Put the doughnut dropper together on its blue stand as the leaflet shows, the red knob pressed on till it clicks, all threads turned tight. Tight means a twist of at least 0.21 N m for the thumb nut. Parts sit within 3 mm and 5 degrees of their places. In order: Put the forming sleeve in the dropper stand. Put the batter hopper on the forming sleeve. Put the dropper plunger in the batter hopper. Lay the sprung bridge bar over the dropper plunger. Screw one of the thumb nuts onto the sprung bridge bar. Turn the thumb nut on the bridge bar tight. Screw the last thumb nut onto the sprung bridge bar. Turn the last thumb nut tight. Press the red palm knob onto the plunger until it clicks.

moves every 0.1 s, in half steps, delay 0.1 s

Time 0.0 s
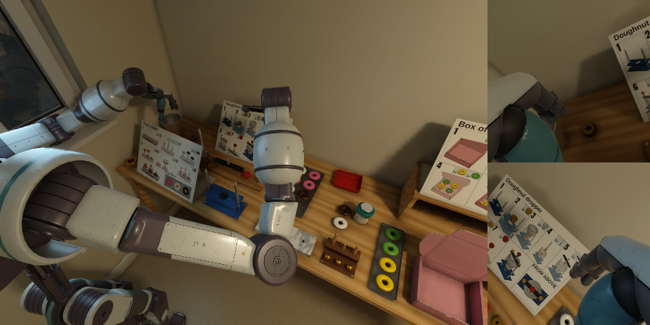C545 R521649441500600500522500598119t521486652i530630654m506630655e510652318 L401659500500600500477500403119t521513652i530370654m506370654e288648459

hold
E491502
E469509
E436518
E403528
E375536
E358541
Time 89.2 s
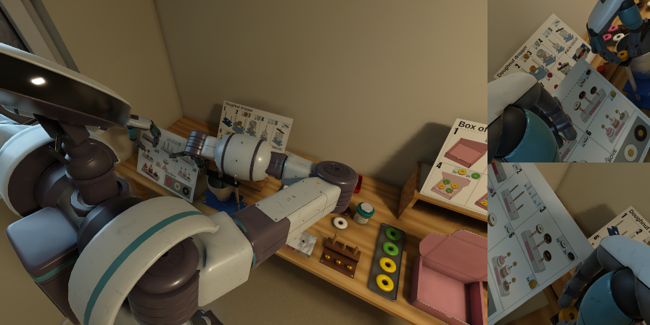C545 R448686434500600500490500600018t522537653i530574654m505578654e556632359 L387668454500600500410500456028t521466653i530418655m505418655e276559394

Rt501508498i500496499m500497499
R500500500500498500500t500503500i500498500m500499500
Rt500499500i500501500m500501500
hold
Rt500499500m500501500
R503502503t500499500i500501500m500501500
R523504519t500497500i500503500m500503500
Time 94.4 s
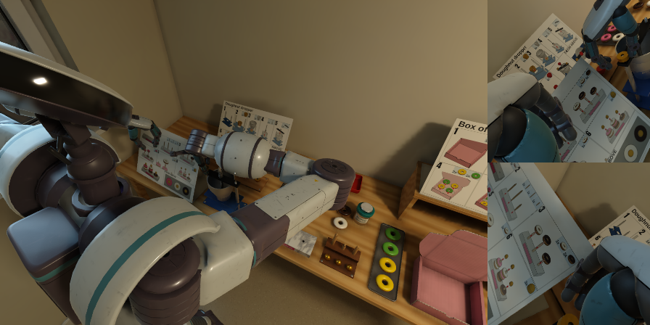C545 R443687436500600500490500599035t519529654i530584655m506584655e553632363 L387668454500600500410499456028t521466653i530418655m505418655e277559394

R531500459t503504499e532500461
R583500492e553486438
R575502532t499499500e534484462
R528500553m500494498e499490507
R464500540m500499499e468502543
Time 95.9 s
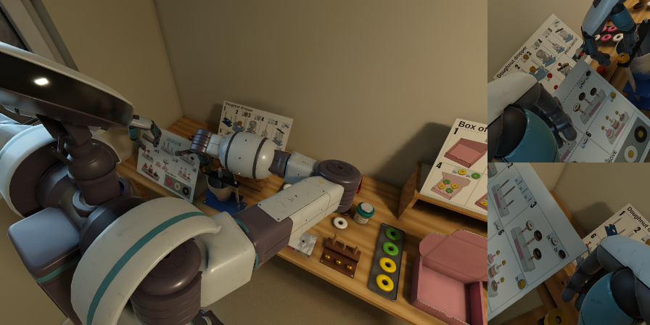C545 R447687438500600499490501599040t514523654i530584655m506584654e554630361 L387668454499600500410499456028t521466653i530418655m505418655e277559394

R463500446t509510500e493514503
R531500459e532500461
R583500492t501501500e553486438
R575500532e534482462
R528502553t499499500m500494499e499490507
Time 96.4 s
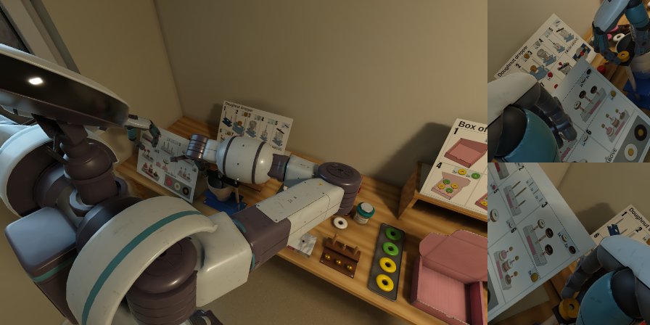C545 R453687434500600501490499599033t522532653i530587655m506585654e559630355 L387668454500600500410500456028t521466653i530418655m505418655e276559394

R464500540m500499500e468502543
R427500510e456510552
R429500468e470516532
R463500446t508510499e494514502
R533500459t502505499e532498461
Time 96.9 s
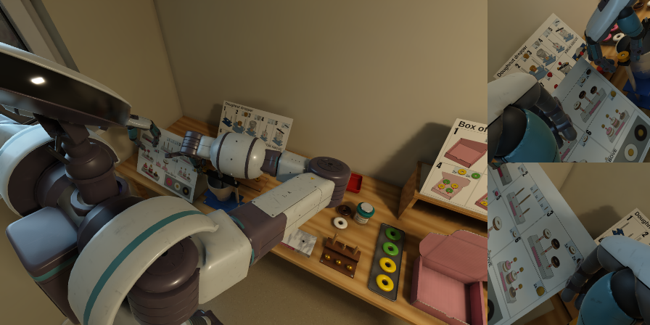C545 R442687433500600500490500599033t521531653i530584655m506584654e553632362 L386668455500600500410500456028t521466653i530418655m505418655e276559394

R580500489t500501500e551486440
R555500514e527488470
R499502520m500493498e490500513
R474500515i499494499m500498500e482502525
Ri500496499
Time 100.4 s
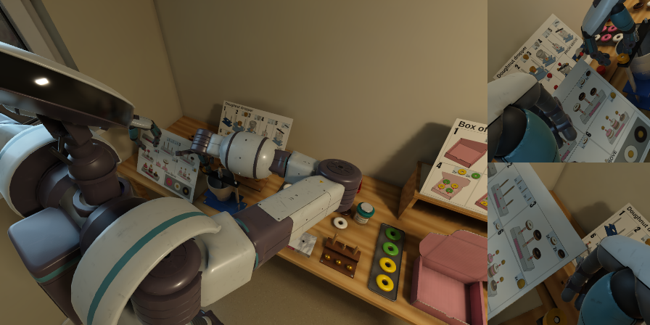C545 R445688437500600500490500599040t515524654i530584654m506584654e555630361 L387668454499600500410499456028t521466653i530418655m505418655e277559394

R461500447t511510499e493514503
R531500459t504505499e532498461
R583500492t501501500e553484438
R575502530t499499500e534482462
R530502553e500492506
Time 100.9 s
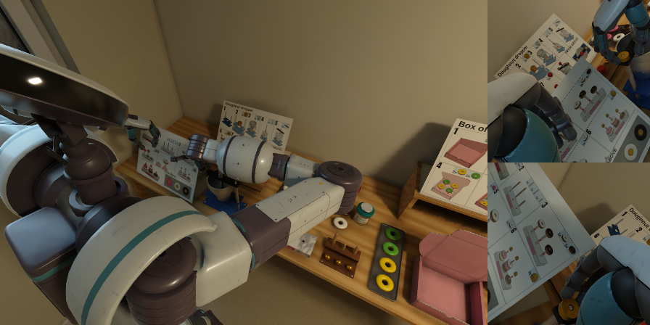C545 R453687434500600501490499599033t522532653i530587655m506585655e559629355 L387668454500600500410500456028t521466653i530418655m505418655e276559394

R466500539e470504542
R427500510e456512552
R429498468e468514532
R460498445t512510500e493512503
R531500459t504505500e532498461
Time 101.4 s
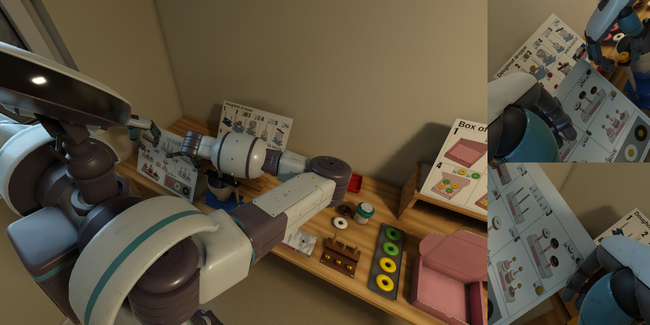C545 R442687433500600500490500599033t521531653i530584654m506584654e553631362 L386668455500600500410500456028t521466653i530418655m505418655e276559394

R580500489t500501500e551486440
R557502514e527488470
R499502520m500494498e490500513
R476500514i499494499m500499500e482504525
R483500507i500496499e492502512
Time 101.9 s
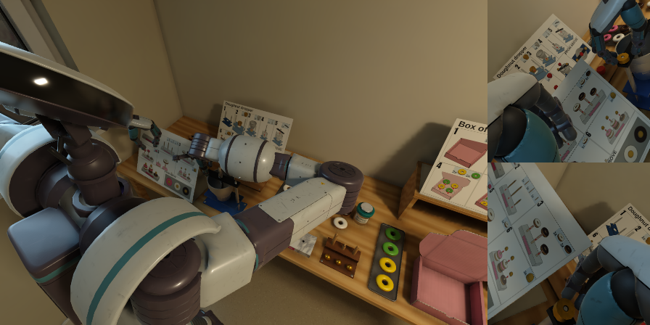C545 R449687434500600500490500599031t522532653i530584654m506584654e557629358 L387668454499600500410499456028t521466653i530418655m505418655e277559394

Ri500499500e499500503
hold
Ri500501501
Ri500501500
Rt500503500i500497500m500496500
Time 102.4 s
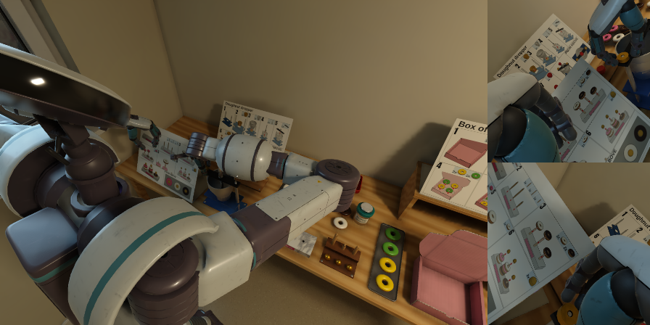C545 R449687434500600500490500600032t522532653i530584655m506584655e557629359 L387668454500600500410500456028t521466653i530418655m505418655e276559394

Rt500504500i500494500m500495500
R498500501t500504500i500495500m500495500
Rt500504500i500495500m500495500
Ri500494500m500495500
Rt500499500i500499500m500499500
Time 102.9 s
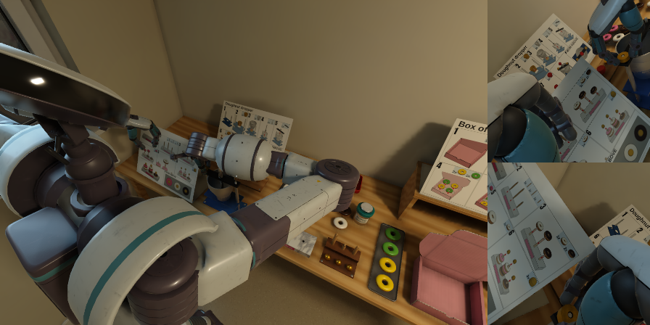C545 R448687434500600500490500599021t522536653i530578655m506577655e556629359 L387668454500600500410500456028t521466653i530418655m505418655e276559394

Rt501512497i500491497m500496498
Rt502526491i499483493m501492496
Rt503530489i499480492m501490495
hold
R500498500500510500500t503529490i499480493m500489496
R501498502501526502500t504532487i499478491m500488495
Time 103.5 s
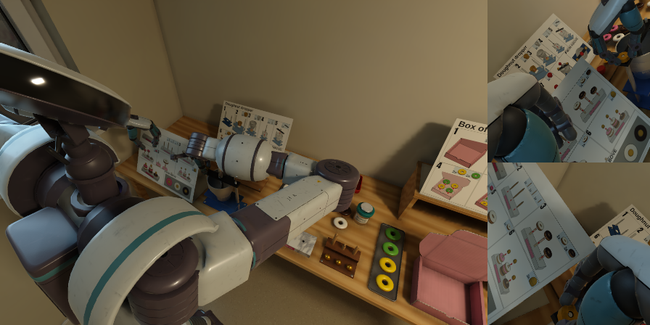C545 R448687434500600500495500600017t521539652i530576654m505576654e556630359 L387668454500600500410500456028t521466653i530418655m505418655e276559394

R501498502500536500500t504534487i499477491m501488495
R503498501500540500500e472516526
R503500501500540500500t506534487
R503500501499542498500
R503498501499542498500t509534486
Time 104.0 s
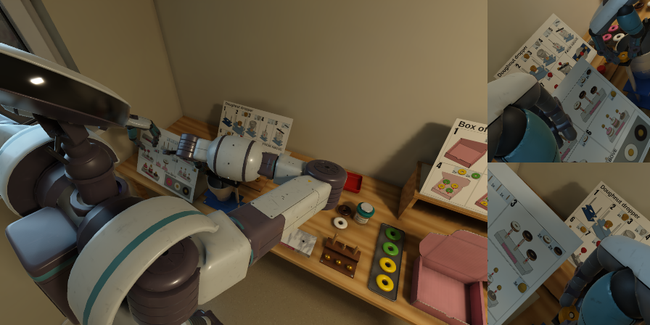C545 R448687435499600500530500595017t517539652i529575654m506577654e549636365 L386668454500600500410500456028t521466653i530418655m505418655e276559394

R504500500501542497500e464518529
R504500499501536497500
R504498499499526498500
R506498498500518500500t512534486m500486494
R506498498500516500500
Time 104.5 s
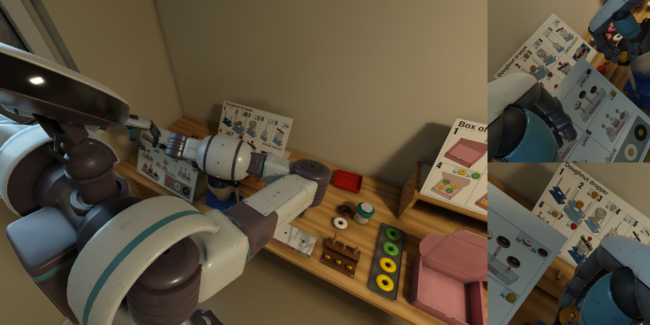C545 R448687435499600501552500586017t515539652i530574654m505577654e542640370 L386668454500600500410500456028t521466653i530418655m505418655e276559394

R506498498499516498500t514535486e488498513
R506498498499516498500e490486517
R506498498499516498500e492480516
R506498498500516500500t515535486e492480516
R506498498500516500500e492480516
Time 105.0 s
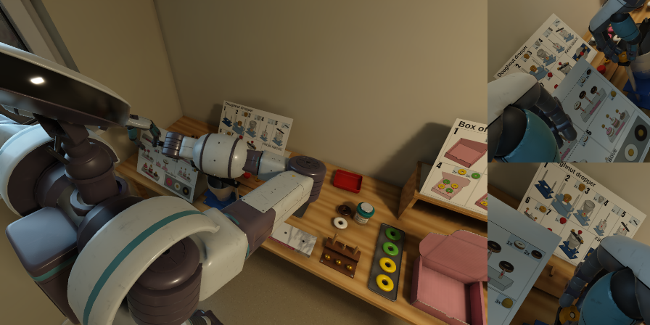C545 R448688435500600501561499579017t515539652i530574654m505577654e540638373 L386668454500600500410500456028t521466653i530418655m505418655e276559394

R501500497500496500500e502508495
Rt517535486i499480492
hold
hold
R502500499
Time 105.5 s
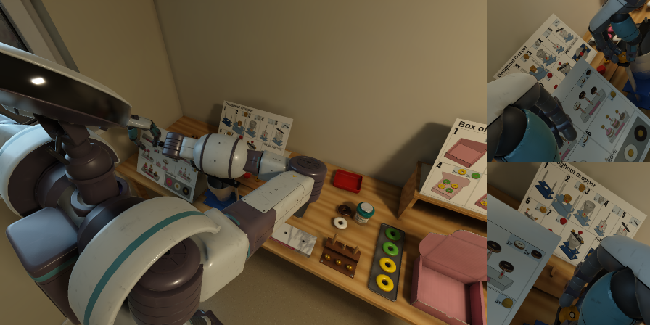C545 R448688435499600501558499581011t528543651i530573654m504577654e540638372 L387668454500600500410500456028t521466653i530418655m505418655e276559394

R500500500500500500500
Rt497524490i500481492m502485494
Rt491514494i500480492m502487495
Rm502487495
Rt491515494i499480492m502486495
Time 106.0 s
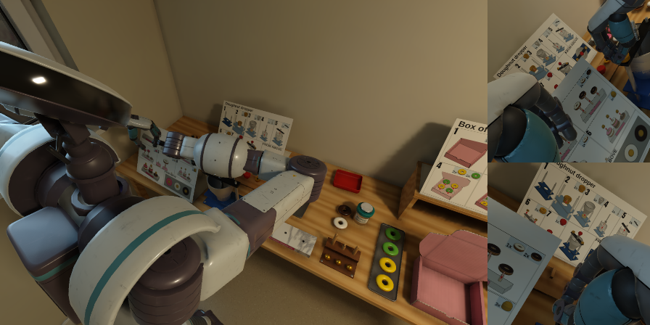C545 R448687436499600502559499581000t535558647i530570653m505575654e540638373 L387668455500600500410500456028t521466653i530418655m505418655e276559394

Rt491516493i499479491m502485494
Rt492511496i500483493m501488495
R501502491t492493502i500498498m501499498
R500502489497498499500t488472505i501515501m500510499
Rt487465506i499520502
Rt485464505i500520502m500514500
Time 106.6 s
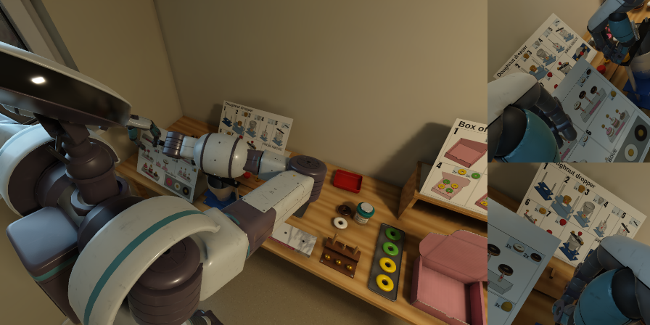C545 R448687436500600501558499581012t532547649i530578654m506581654e540638373 L387668454500600500410500456028t521466653i530418655m505418655e276559394

Rt491480501i500510500
R503486503t497496500i500502500m500505500
R504462505500502500500t501503500i500499500e507452512
R520446513t502505500e521422509
R551444531t501504500e539428489
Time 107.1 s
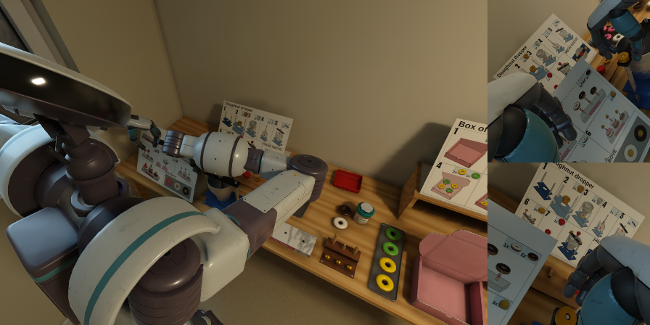C545 R449682435500600501559499581048t521523653i529591655m506591654e542630374 L387668454500600500410500456028t521466653i530418655m505418655e276559394

R581468541e550460465
R599500546498502501500e550484454
R598528545500504500500e543502452
R593548542500506500500e536514455
R586562536500506500500e530522458
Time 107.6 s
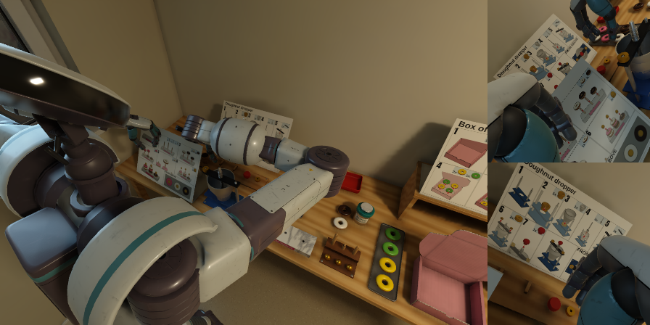C545 R473682448500600500561500579045t521526653i529591655m506591654e553626364 L387668454500600500410500456028t521466653i530418655m505418655e276559394

R582570532502506499500e524532458
R580576526502506499500e518548458
R579580524502508499500e513548462
R576584523500508500500e511540468
R574584522502506499500e508532471
